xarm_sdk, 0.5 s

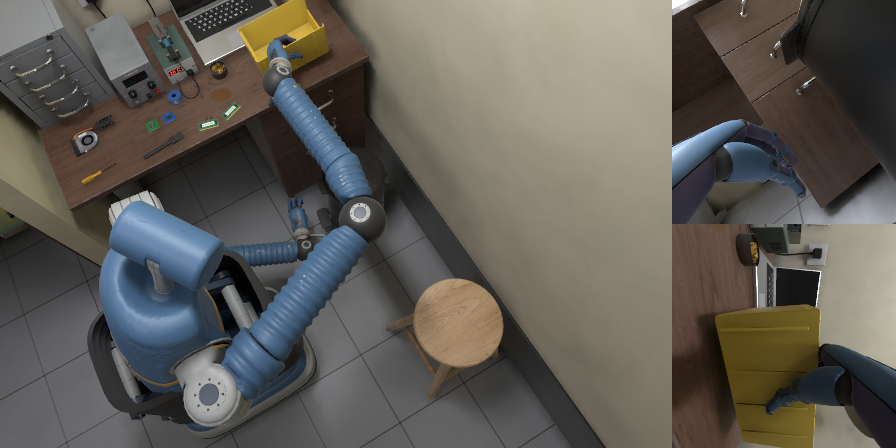R 695 576 856, 71 29 -64, -18 96 23, 0, tips 13 33 145, 24 46 143, 5 48 142, -11 48 138. L 521 388 206, 28 61 -74, -6 -76 -65, 23, tips 14 -23 144, 24 -62 143, 5 -62 143, -11 -62 138. Camera 339 -466 2155, 13 34 -93, 87 -49 -6
right.set_servo_cartesian([695.1, 575.8, 855.7, 160.5, 47.2, 176.2])
right.set_gripper_position(0)
right.move_thumb(12.8, 33.0, 144.9)
right.move_index(24.0, 46.5, 142.9)
right.move_middle(4.9, 47.8, 142.0)
right.move_ring(-11.2, 48.1, 137.9)
left.set_servo_cartesian([520.9, 388.1, 205.9, -138.9, -10.1, -13.0])
left.set_gripper_position(172)
left.move_thumb(13.9, -23.3, 144.3)
left.move_index(23.8, -61.6, 143.0)
left.move_middle(4.9, -62.0, 142.7)
left.move_ring(-10.7, -62.2, 137.7)

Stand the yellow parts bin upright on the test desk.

right.set_servo_cartesian([694.9, 580.2, 851.5, 159.7, 47.1, 175.6])
right.move_thumb(17.0, 62.0, 139.9)
right.move_index(20.6, 35.0, 137.7)
right.move_middle(5.0, 44.0, 140.4)
right.move_ring(-9.3, 34.0, 128.8)
left.set_servo_cartesian([520.7, 388.0, 206.3, -138.7, -10.1, -13.0])
left.set_gripper_position(181)
left.move_thumb(14.9, -21.9, 144.3)
left.move_index(23.1, -61.6, 142.0)
left.move_middle(5.5, -61.5, 142.2)
